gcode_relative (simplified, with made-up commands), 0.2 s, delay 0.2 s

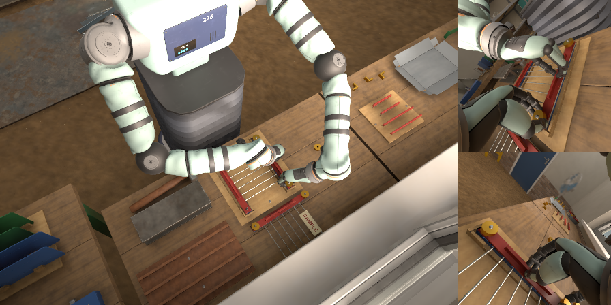R 417 90 32, 0 0 -100, 0 100 0, 1, tips 12 33 104, 20 46 105, 6 46 104. L 517 90 33, -1 0 -100, 49 87 0, 15, tips 16 -26 104, 21 -53 105, 5 -54 105. Base. Camera 709 -263 1001, -37 22 -90, 52 85 0

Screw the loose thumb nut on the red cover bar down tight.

T1 G91 G1 X0.0 Y0.0 Z0.0 A0.0 B0.0 C0.0 S0.0
T2 G91 G1 X0.0 Y0.0 Z0.0 A0.0 B0.0 C0.0 S0.1
T2 M100 (thumb) -1.3 -0.9 0.0
T2 M100 (index) 0.3 -1.0 0.7
